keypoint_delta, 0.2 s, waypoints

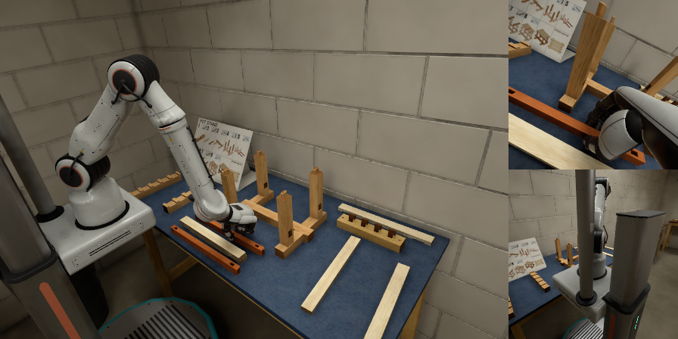R -149 773 921, -15 98 14, 68 0 73, 14, tips 22 49 176, 34 84 178, 10 84 178, -14 58 82, -30 58 74. Base. Camera 804, -5 47 88, 100 10 0

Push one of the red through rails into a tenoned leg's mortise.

R502470500506499510488499490t503534487i496484493m498482492r499501498l500501498 B500500500
